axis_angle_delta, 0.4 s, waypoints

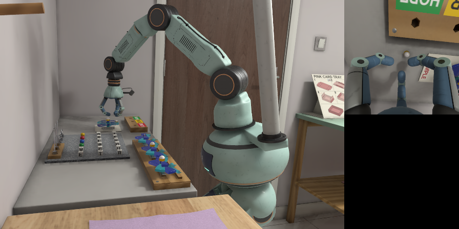R 412 -358 32, 1 -1 -100, 29 96 0, 32, tips 0 -26 133, 20 11 133, -20 11 133. Base. Camera 333 1022 314, -15 -97 -19, -99 14 4

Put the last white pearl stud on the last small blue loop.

position: -1.0 0.8 -0.4; rotation: 0.09 0.03 -1.00 5.7; gripper: 2.3; thumb: 0.0 0.6 -0.2; index: -0.5 -0.3 -0.2; middle: 0.5 -0.4 -0.2
base: 0.0 0.0 0.0
